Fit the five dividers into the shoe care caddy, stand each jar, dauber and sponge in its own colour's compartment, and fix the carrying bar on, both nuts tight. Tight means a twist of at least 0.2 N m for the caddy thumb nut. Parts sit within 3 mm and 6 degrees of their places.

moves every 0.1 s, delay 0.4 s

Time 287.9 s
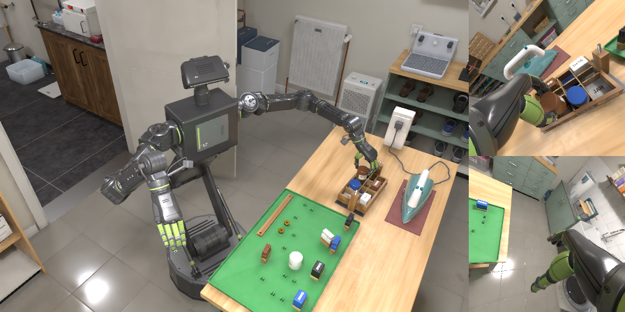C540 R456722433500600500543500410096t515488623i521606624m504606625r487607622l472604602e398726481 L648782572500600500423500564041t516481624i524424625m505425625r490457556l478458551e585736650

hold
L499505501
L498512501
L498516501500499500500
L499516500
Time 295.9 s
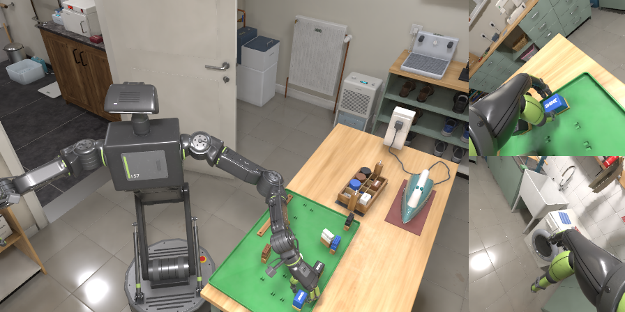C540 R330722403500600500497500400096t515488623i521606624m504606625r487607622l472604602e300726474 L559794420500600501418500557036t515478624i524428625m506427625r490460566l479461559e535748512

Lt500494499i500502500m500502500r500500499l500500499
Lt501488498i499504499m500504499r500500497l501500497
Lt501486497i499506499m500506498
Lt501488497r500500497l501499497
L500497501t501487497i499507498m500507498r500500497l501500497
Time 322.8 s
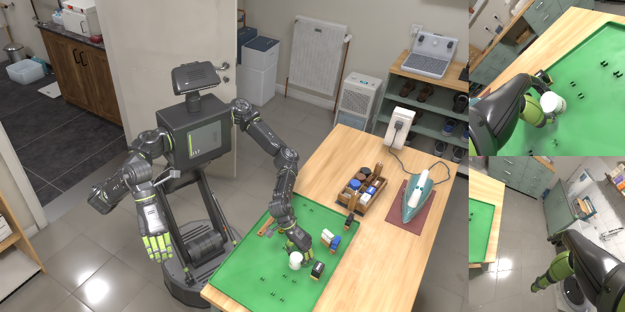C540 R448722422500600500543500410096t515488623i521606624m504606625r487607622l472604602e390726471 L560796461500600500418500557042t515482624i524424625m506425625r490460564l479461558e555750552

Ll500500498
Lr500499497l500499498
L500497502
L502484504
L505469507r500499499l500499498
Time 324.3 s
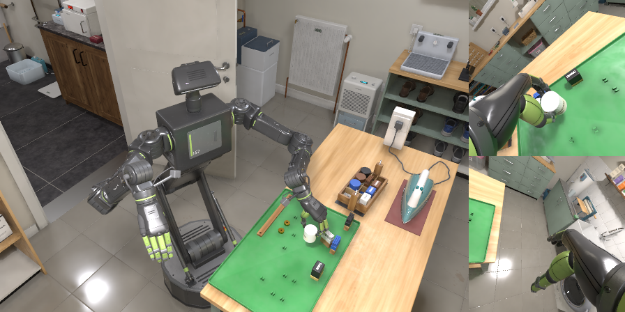C540 R448722422500600500543500410096t515488623i521606624m504606625r487607622l472604602e390726471 L575775480500600500419500558040t515481624i524425626m506427624r490458556l478458551e572742570

L533492542e510493542
L533492542500501500500
L533492543
L533492543500501500500
L533492542500501500500
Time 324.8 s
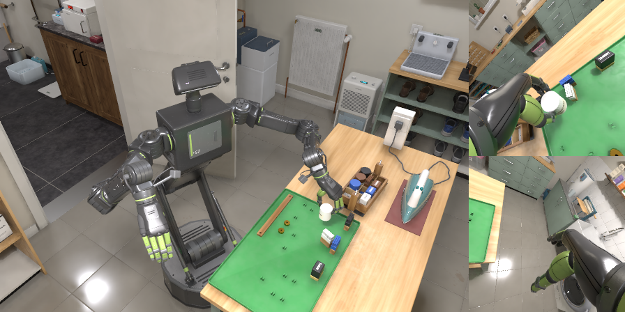C540 R448722422500600500543500410096t515488623i521606624m504606625r487607622l472604602e390726471 L594770503500600500420500560040t515481624i524425626m506427624r490458556l478458551e582741594

L533494542500501500500
L532499542500501500500
L531505541500501500500
L529516538500501500500
L525527531
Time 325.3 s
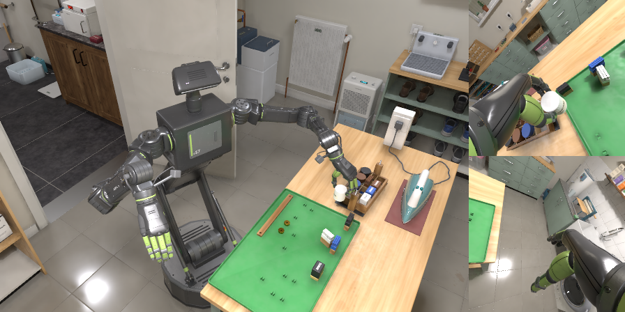C540 R448722422500600500543500410096t515488623i521606624m504606625r487607622l472604602e390726471 L612767527500600500421500561040t515481624i524425626m506427624r490458556l478458551e583737617

L516532520
L507530510e497501508
L501518504
L499504501500500499500
hold
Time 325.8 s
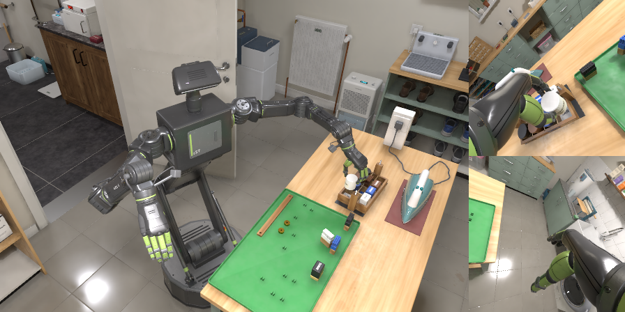C540 R448722422500600500543500410096t515488623i521606624m504606625r487607622l472604602e390726471 L629774547499600500422499563040t515481624i524425626m506427624r490458556l478458551e580735633

hold
hold
hold
hold
hold
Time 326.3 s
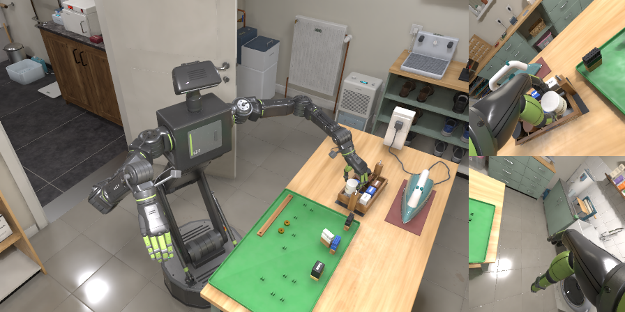C540 R448722422500600500543500410096t515488623i521606624m504606625r487607622l472604602e390726471 L631783550500600500422500563040t515481624i524425626m506427624r490458556l478458551e579735636

L498498500
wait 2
Li498511498r500499500
L499502501
L499508502499500500500
L499514502
L499516501
L500516501
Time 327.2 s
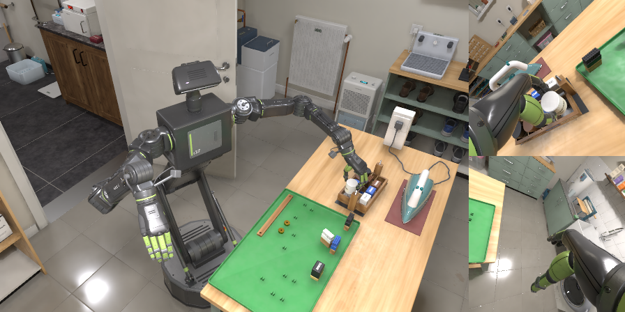C540 R448722422500600500543500410096t515488623i521606624m504606625r487607622l472604602e390726471 L631783550500600500422500563040t515481624i524425626m506427624r490457556l478458551e579735635

L499515501
L499511500t501492499i499506499m500503500
L499505500t499500500i500501500m500501500
Lt500502500i500498500m500498500
Lt500504500i500496500m500496500
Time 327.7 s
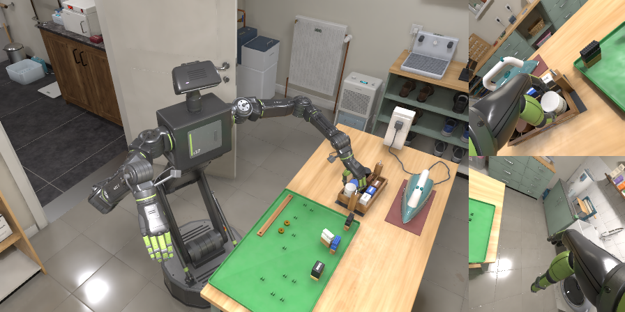C540 R448722422500600500543500410096t515488623i521606624m504606625r487607622l472604602e390726471 L631790550499600499422500563040t515481624i524425626m506427624r490457556l478458551e579737636

Li500495500m500495500
Lm500496500
Li500499500m500497500r500500503l500501501
Lr500501504l501502505
Lr500502507l500502504
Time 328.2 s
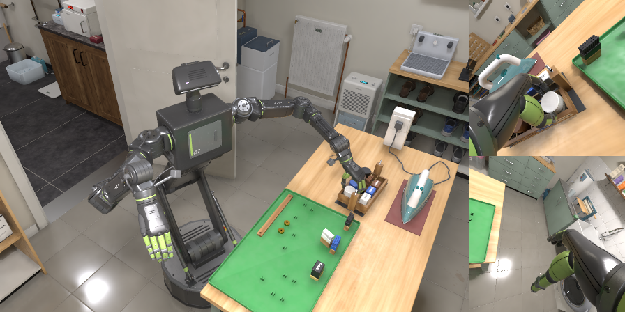C540 R448722422500600500543500410096t515488623i521606624m504606625r487607622l472604602e390726471 L631794550499600499422500563045t515484624i524422626m506425625r490457556l478458551e579738636

Lm500499501r500501504l501501506
Lr500500503
Lr500500502l501500504
Lr500500502l500500502
L499492501
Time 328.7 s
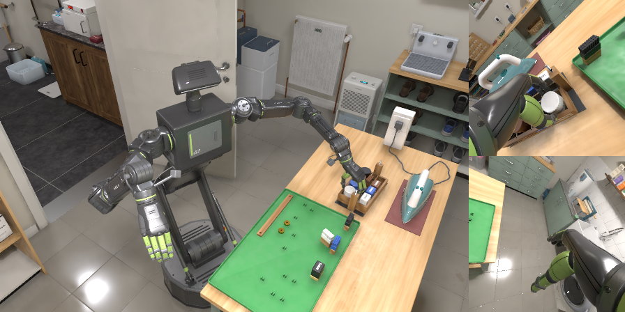C540 R448722422500600500543500410096t515488623i521606624m504606625r487607622l472604602e390726471 L631794550499600499422500563051t515486624i524419626m506421625r490459562l478460555e579738636

L499480501r500501501
L499466501
L498455501r500501501
L498453501
L499460501
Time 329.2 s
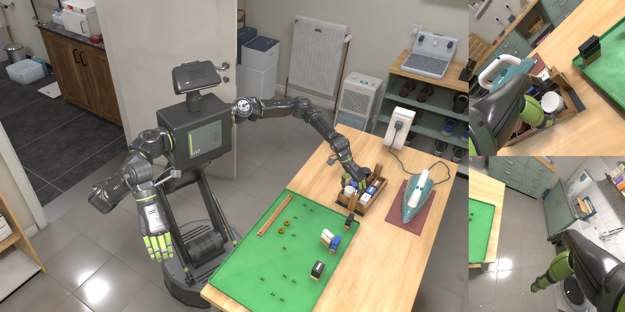C540 R448722422500600500543500410096t515488623i521606624m504606625r487607622l472604602e390726471 L631793550499600499422500563052t515486624i524419626m506420626r490459565l479461559e579737636

L499474501500501501500
L499488501
L499497500500500500500
hold
hold
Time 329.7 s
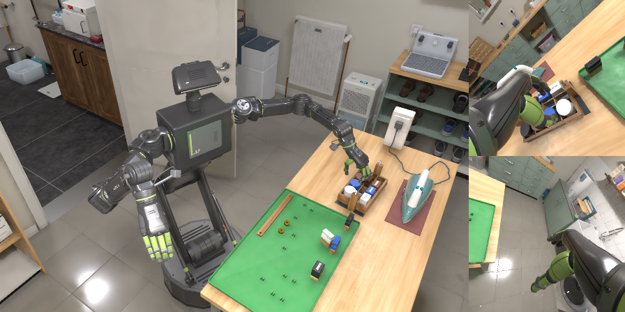C540 R448722422500600500543500410096t515488623i521606624m504606625r487607622l472604602e390726471 L631770550500600499422500563052t515486624i524419626m506420626r490460566l478461559e580733635

B500498497
B501493486
B502485471
B503477456
L495496497 B504471445
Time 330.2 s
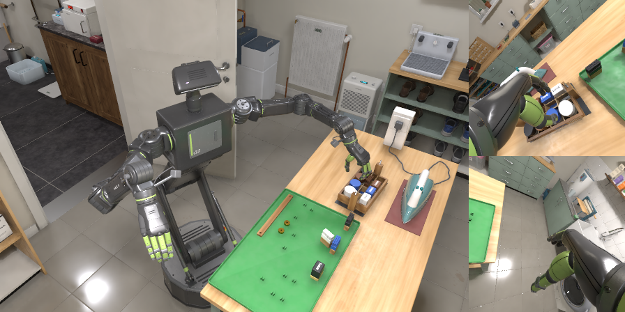C540 R448722422500600500543500410096t515488623i521606624m504606625r487607622l472604602e390726471 L631769550499600499423500563052t515486624i524419626m506420626r490460566l478461559e580733635

B504467437
B504465432
B504464430
B503465432
B503468437
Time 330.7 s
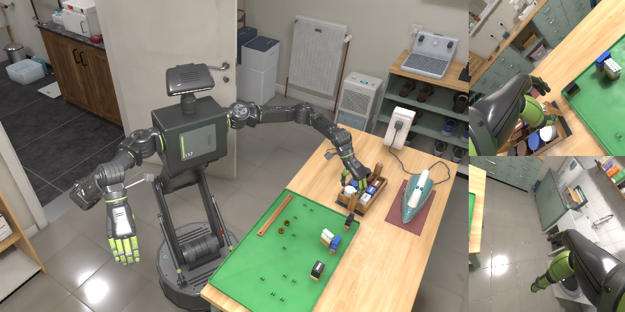C540 R415722417500600500529500404096t515488623i521606624m504606625r487607622l472604602e360726476 L615769516499600499433500574052t515486624i524419626m506420626r490460566l478461559e576733603

B503472446
B503478458
B502486472
B501494487
hold
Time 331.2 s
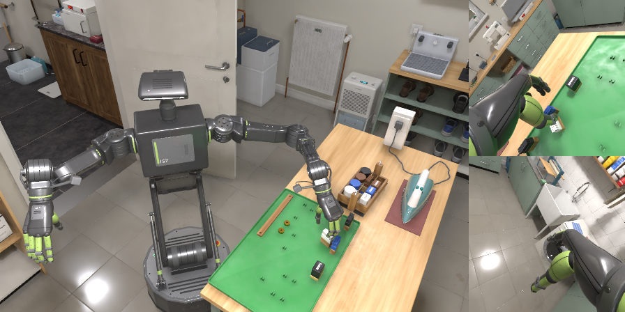C540 R358722421500600500504500400096t515488623i521606624m504606625r487607622l472604602e321726491 L576769467499600500454500589052t515486624i524419626m506420626r490460566l478461559e562733562

hold
hold
hold
hold
hold
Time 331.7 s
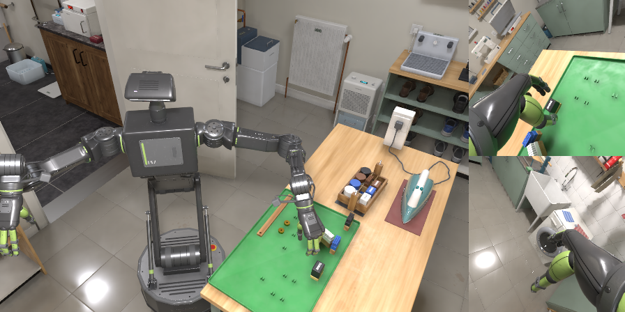C540 R343722425500600500496500400096t515488623i521606624m504606625r487607622l472604602e314726495 L564769455499600500460500592052t515487624i524419626m506420626r490460566l478461559e558733554

hold
hold
L505505499500494500500t500496500i500504500m500504500
L510511497500488500500t500495500i500505500m500505500
L512514496500485500500t500498500i500501500m500501500
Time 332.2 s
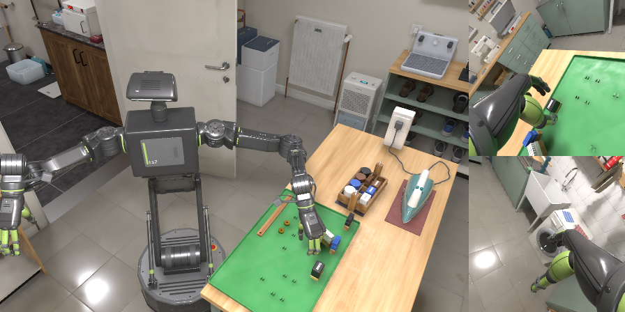C540 R343722425500600500496500400096t515488623i521606624m504606625r487607622l472604602e314726495 L564769455499600500460500592052t515487624i524419626m506420626r490460566l478461559e558733554

L513514497500484500500t501493499i500504499m500504499r500500499l500500499
L513515497500484500500t500498500i500503500m500502500r500500501l501500500
L513515497500484499500t501493499i500505499m500505499r500500499l501500499
L513514497500484499500t500502500i500499500m500499500r500500501l500500501
L512514496500484500500
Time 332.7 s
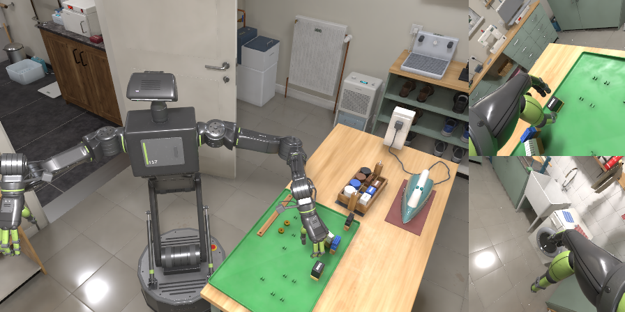C540 R343722425500600500496500400096t515488623i521606624m504606625r487607622l472604602e314726495 L568773453499600500447500585044t515483624i524423626m506424626r490460566l478461559e558735551

L512513496501485500500
L510512497501487500500
L506506499500492499500
hold
hold
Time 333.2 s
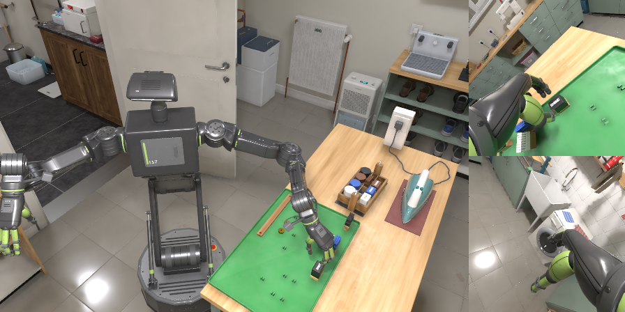C540 R343722425500600500497500400096t515488623i521606624m504606625r487607622l472604602e314726495 L576783451499600500422499562040t515481624i524425625m506425625r490460566l478461560e555740543

hold
L501509501
L502519501t500495500i500505500m500506500
L501522501t500499500i500501500m500501500
L500518501t500495500i500502500m500502500r500500498l501500499
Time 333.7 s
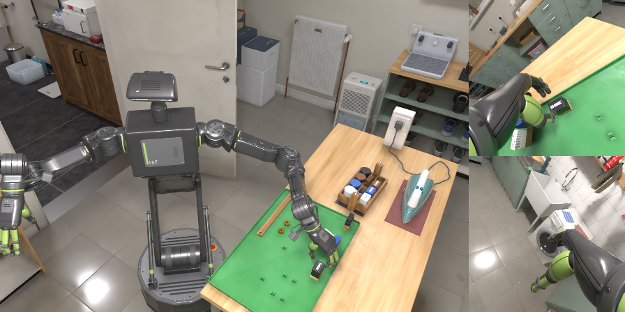C540 R343722425500600500497500400096t515488623i521606624m504606625r487607622l472604602e314726495 L579785450500600500416500554042t515481624i524425625m506425625r490460566l478461560e554741541

L499510501i500504500m500505500r500500499l501500500
L499502501m500505500
Lt500497500i500505500m500505500r500500501
Lt500502500i500505500m500499500
Lt500499500i500501500m500501500
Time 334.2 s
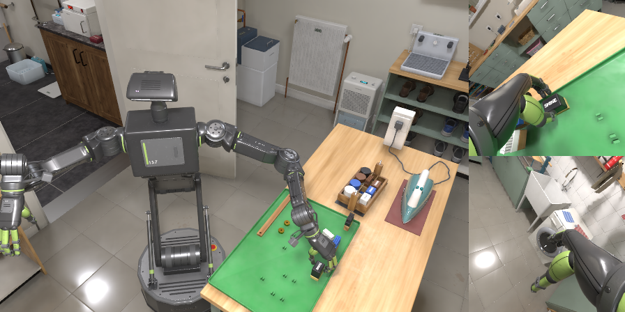C540 R343722425500600500496500400096t515488623i521606624m504606625r487607622l472604602e314726495 L579794450500600500416500555037t515479624i524427625m506427625r490460566l479461560e554743542

Lt500493499i499501500m500504499r500500498l500500498
Lt501486498i499503499m500506498r500500497
Li499504499r500500497l500500497
L500497501t501487497i500507498m499508497r500500497
L500489501r500500497l501499498
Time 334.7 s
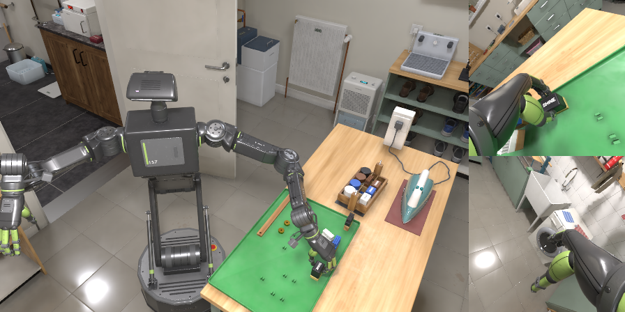C540 R343722425500600500497500400096t515488623i521606624m504606625r487607622l472604602e314726495 L579795450500600500416500555031t515478624i524432625m506431625r490460566l479461560e554744542

L500477501r500500497l501499498
L499464501m500507498r500500497l501499498
L499454501t501487497i499506499l500500498e502484497
L499447502r500499497l500500498
L499446502
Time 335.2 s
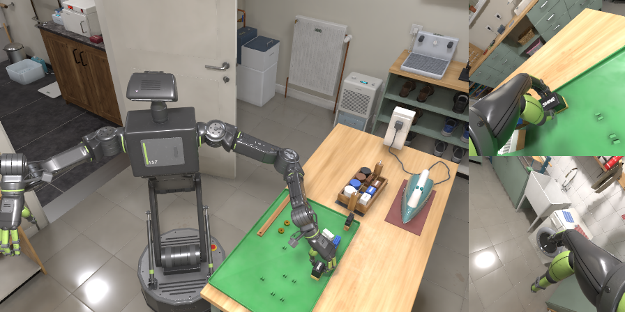C540 R343722425500600500496500400096t515488623i521606624m504606625r487607622l472604602e314726495 L579792450500600500416500555028t515476624i524433625m506432625r490460561l479460556e554742542

L499452501l500499498
L499462501
L500478501r499499499
L500492501
hold
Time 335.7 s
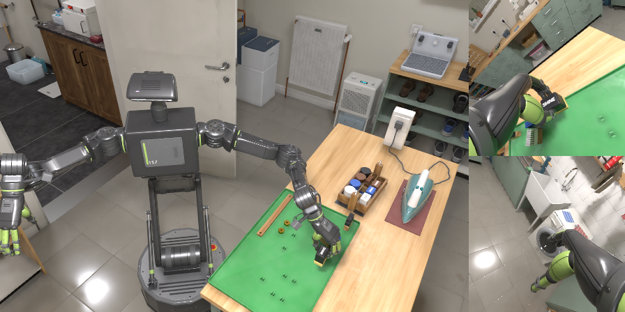C540 R343722425500600500496500400096t515488623i521606624m504606625r487607622l472604602e314726495 L579769450500600500416500554028t515476624i524432625m506432625r490459558l479460553e555736540

Lr500499499l500499499
hold
B498506507
B494517521
B489528535
B484538547
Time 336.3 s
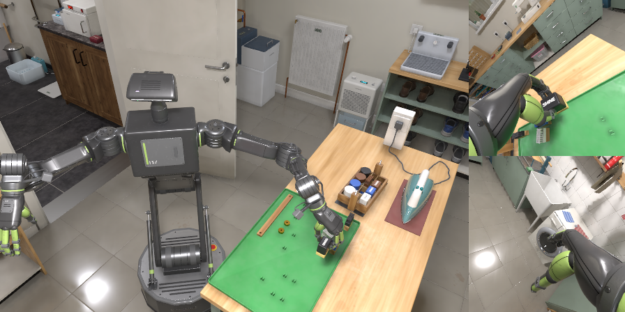C540 R343722425500600500497500400096t515488623i521606624m504606625r487607622l472604602e314726495 L580758450500600500416500554028t515476624i524432625m506432625r490458556l478458551e554733538

B480546557
L502499504499500501500 B478551564
L498498502 B477553567
B476554568
B477551565
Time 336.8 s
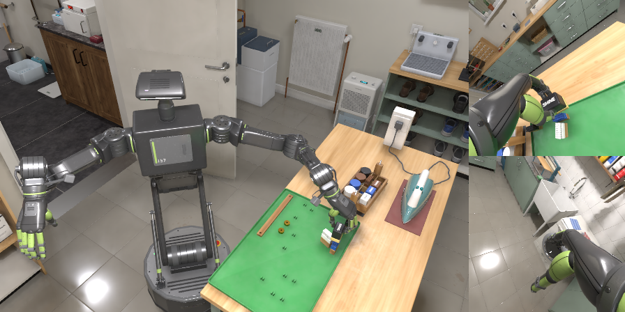C540 R374722423500600500509500400096t515488623i521606624m504606625r487607622l472604602e341726489 L605758477500600501410500544028t515476624i524432625m506432625r490458556l478458551e573733567

B480547559
B484540550
B488530538
B492519525
B496509511
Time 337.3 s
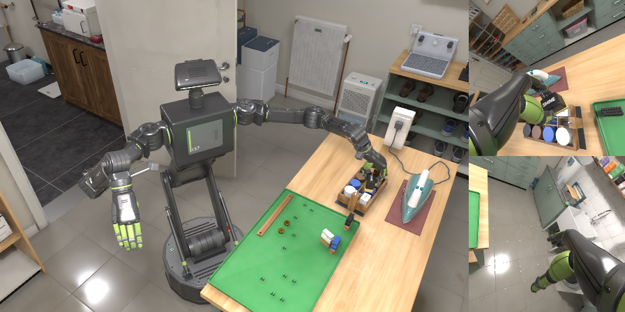C540 R432722433500600500531500405096t515488623i521606624m504606625r487607622l472604602e380726488 L645759538500600500402500522028t515476624i524432625m506432625r490458556l478458551e591733612

hold
hold
hold
hold
hold
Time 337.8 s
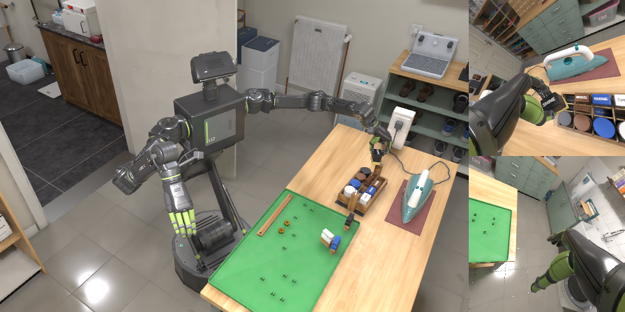C540 R462722443499600500543500410096t515488623i521606624m504606625r487607622l472604602e404726492 L660758575500600499400500510028t515476624i524432625m506432625r490458556l478458551e597733640

hold
hold
hold
L504502498500507499500
L510506497500515499500
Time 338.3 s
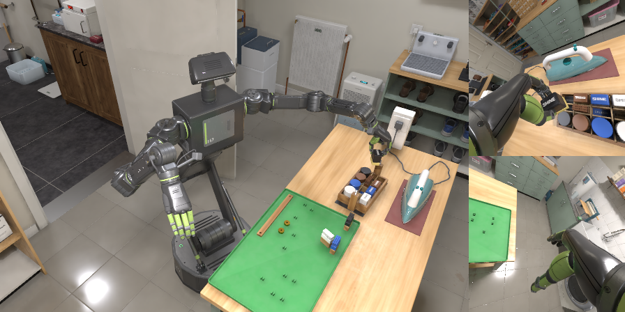C540 R462722443500600500543500410096t515488623i521606624m504606625r487607622l472604602e404726492 L660759574500600500400500510028t515476624i524432625m506432625r490458556l478458551e597733640

L512507497500518500500
L512508497500518500500
L512510496500518499500
L512514495499518499500
L511523496499517499500
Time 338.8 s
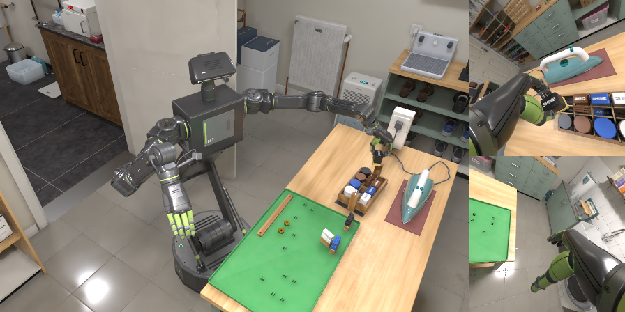C540 R462722442500600500543500410096t515488623i521606624m504606625r487607622l472604602e404726492 L662760573500600500402500521028t515476624i524432625m506432625r490458556l478458551e597733641

R499499501 L510532497500515499500
L507534498500510499500
L503530500500505499500
L500517501
hold
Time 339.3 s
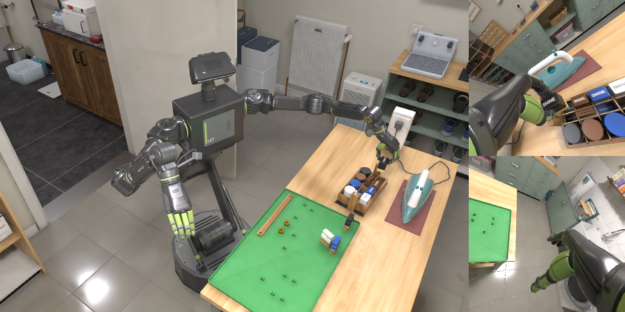C540 R462722443500600500543500410096t515488623i521606624m504606625r487607622l472604602e404726492 L669769571500600500415500553028t515476624i524432625m506432625r490458556l478458551e597736638

hold
hold
L498503499501500499500
L498507499502500499500
L498507499
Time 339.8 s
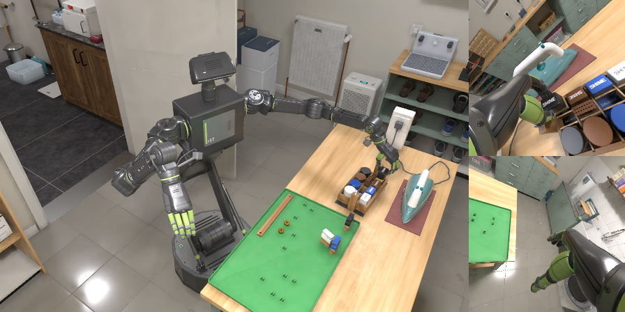C540 R462722443500600500543500410096t515488623i521606624m504606625r487607622l472604602e404726492 L672782570501600500421501561028t515476624i524432625m506432625r490458556l478458551e597740637

L498506500
hold
hold
L499498501
Lt500487497m500506499r500499500
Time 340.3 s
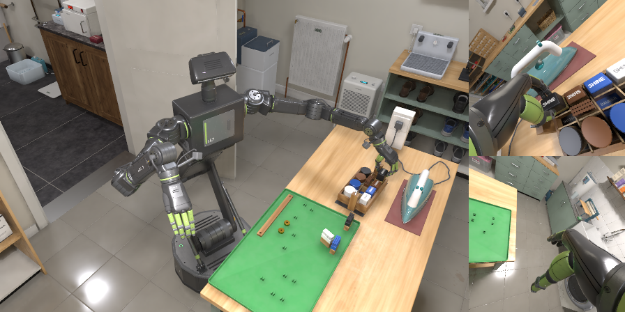C540 R462722443500600500543500410096t515488623i521606624m504606625r487607622l472604602e404726492 L671784569502600502421500561028t515476624i524432625m506432625r490458556l478458551e597741636

L499500501
L500505501501500500500
L500511501
L500514501
L499513501t500490498i499505499m500505498
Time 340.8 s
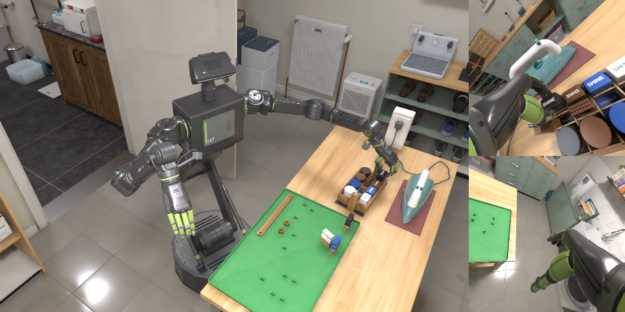C540 R462722443500600500543500410096t515488623i521606624m504606625r487607622l472604602e404726492 L671786570502600502421500561028t515476624i524432625m507432626r490457556l478458551e596742637

L499507501t500497500i500502500m500502500
Lt500501500i500499500m500499500
L499499500t500503500i500497500m500497500
Lt500503500i500496500m500496500
hold
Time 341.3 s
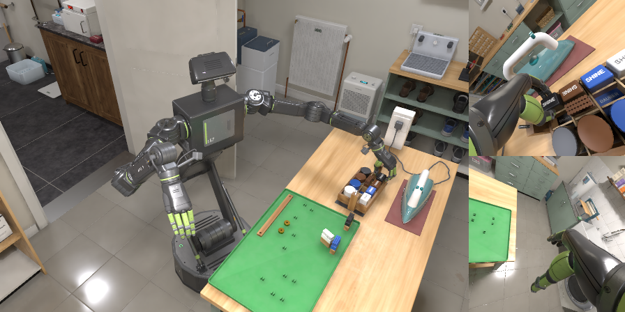C540 R462722443500600500543500410096t515488623i521606624m504606625r487607622l472604602e404726492 L672792570502600503421499561029t515476624i524432626m507432626r490457556l478458551e596744636

Lt501500500i500497500m500497500r500502502l500502502
Li500499500m500499499r500503504l500501502
Lr500502506l501502505
Ll501501503
Lr500500503l501502504
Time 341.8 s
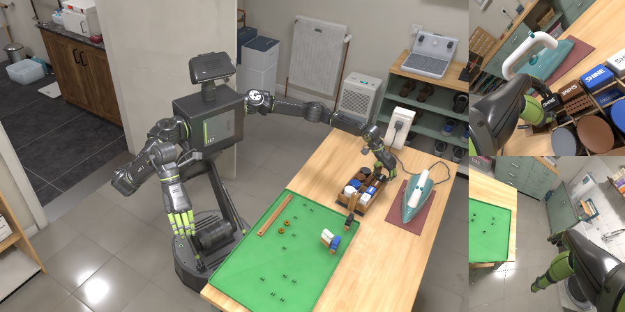C540 R462722443500600500543500410096t515488623i521606624m504606625r487607622l472604602e404726492 L672792570502600503421500561037t514480624i524428626m507428626r490457556l478458551e596744636

Lr500500502
Lr500500502l500501503
L499497501r500500502
L498487501r500500502
L498476501r500500502l500499501
L499473501e503488499
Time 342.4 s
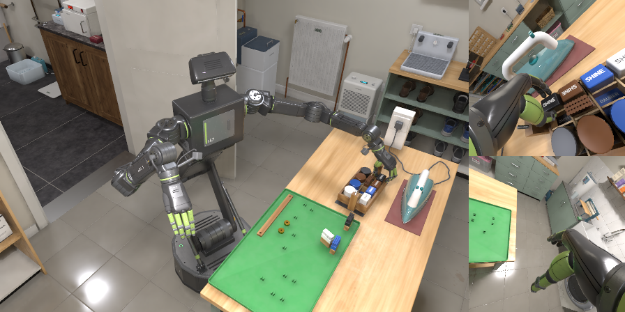C540 R462722443500600500543500410096t515488623i521606624m504606625r487607622l472604602e404726492 L672792570502600503421500561037t515479624i524427626m507427625r490460563l479461557e596744636

L499475501501500500500
L499484501
hold
hold
hold
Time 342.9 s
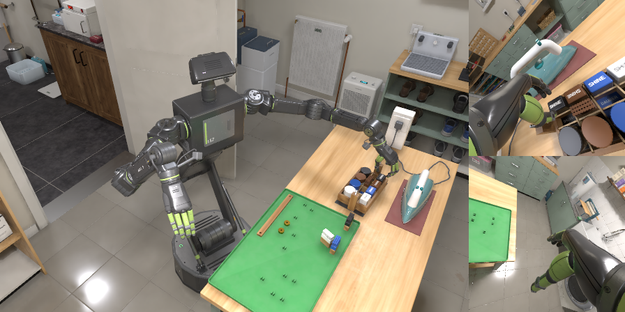C540 R462722443500600500543500410096t515488623i521606624m504606625r487607622l472604602e404726492 L672783570502600503421500561037t515479624i524427626m507427625r490460566l478461559e597741636

hold
B501498492
B503495479
B505491464
B507488451
B509485441
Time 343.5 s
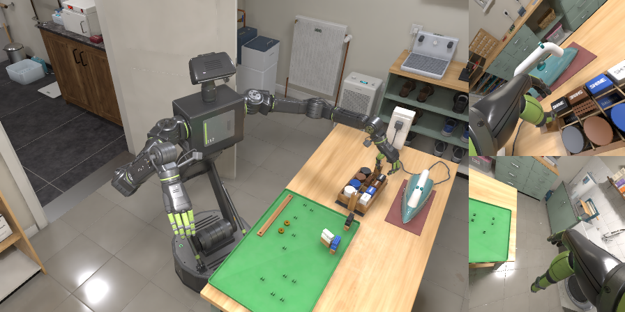C540 R462722443500600500543500410096t515488623i521606624m504606625r487607622l472604602e404726492 L672781570502600504421499561037t515479624i524427626m507427625r490460566l478461559e597739636

B510483434
B509482431
B509483430
B509484434
B508485441
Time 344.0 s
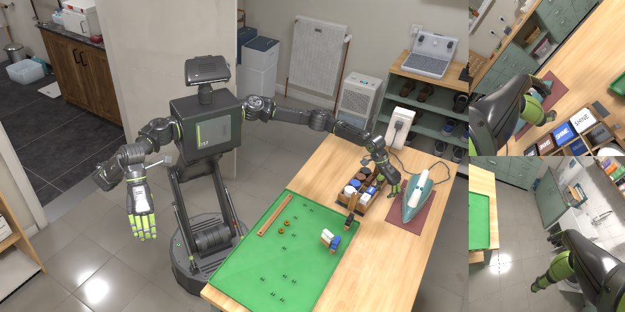C540 R430722440500600500526500404096t515488623i521606624m504606625r487607622l472604602e385726497 L659781528502600503433499574037t515479624i524427626m507427625r490460566l478461559e597739611

B507487450
B505491462
B503495477
hold
hold
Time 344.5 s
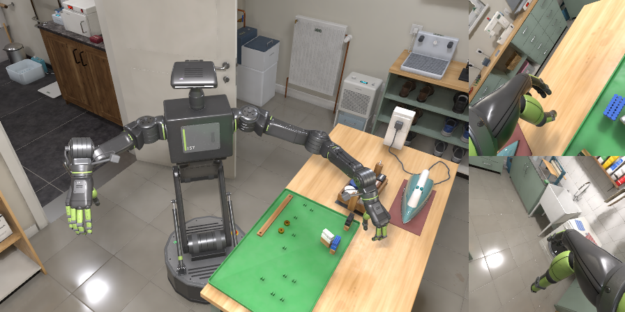C540 R382722446500600500500500400096t515488623i521606624m504606625r487607622l472604602e350726516 L626781471503600503454499589037t515479624i524427626m507427625r490460566l478461559e587739563

hold
hold
hold
hold
hold
